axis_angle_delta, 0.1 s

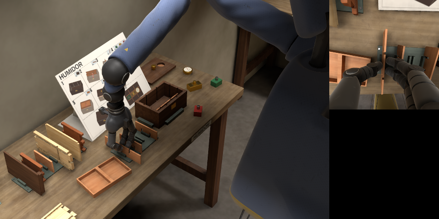R 638 201 54, 1 -8 -100, 12 -99 8, 7, tips 0 -15 177, 15 14 178, -15 14 178. Base. Camera -328 948 1175, 55 -56 -62, -71 -70 0

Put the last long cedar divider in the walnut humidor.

position: 0.0 0.0 0.0; gripper: 0.0; thumb: 0.0 0.5 0.0; index: 0.0 -0.5 0.0; middle: 0.0 -0.5 0.0
base: 0.0 0.0 0.0
